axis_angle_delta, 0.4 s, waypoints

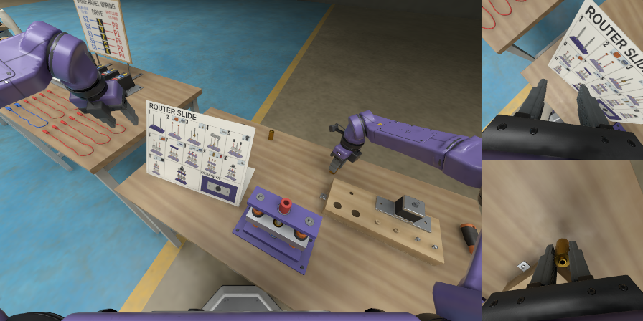R 579 -377 60, 0 0 -100, 54 -84 0, 24. L 546 330 315, 34 6 -94, 18 -98 0, 51. Base. Head 0 50. Camera 128 0 637, 64 0 -77, 0 -100 0

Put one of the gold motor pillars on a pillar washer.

right position: -7.1 10.8 8.0; rotation: -0.01 0.00 1.00 32.4; gripper: 0.0
left position: 0.0 0.0 0.0
base: 0.0 0.0 0.0
